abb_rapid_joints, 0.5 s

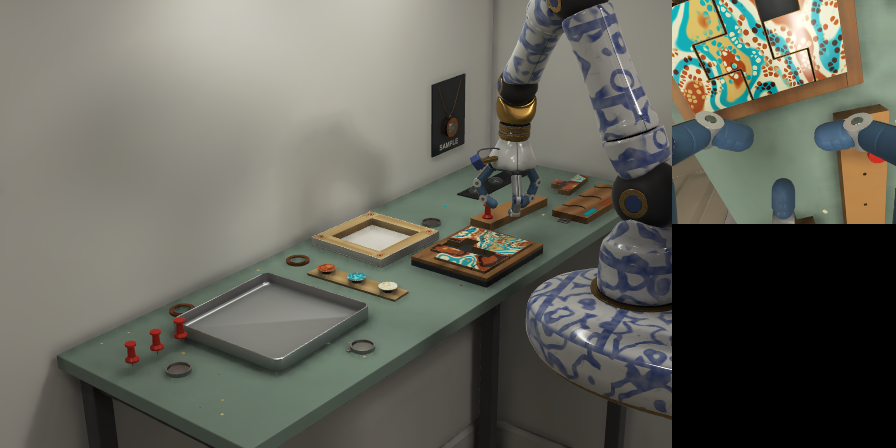R joints 9 21 -30 119 18 43 4, 388 -217 63, 3 1 -100, 58 -82 1, 48, tips 0 -32 132, 28 16 133, -28 15 133. Torso joints 512. Base. Camera -371 1573 804, 51 -78 -37, -84 -53 -3
MoveAbsJ [8.6,21.3,-30.3,118.7,18.2,43.2,4.3], vmax, fine, tool0;
g_MoveTo 47.7;
Set_thumb [0.0,-31.9,132.5];
Set_index [27.7,16.0,133.2];
Set_middle [-27.7,15.4,133.1];
Set_torso [511.8];
Set_base [0.0,0.0,0.0];

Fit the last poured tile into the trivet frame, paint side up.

MoveAbsJ [28.2,33.0,-24.9,99.0,18.5,52.2,-26.2], vmax, fine, tool0;
g_MoveTo 47.8;
Set_thumb [0.0,-31.5,132.3];
Set_index [27.8,16.0,133.1];
Set_middle [-27.1,14.8,133.0];
Set_base [0.0,-0.1,0.0];
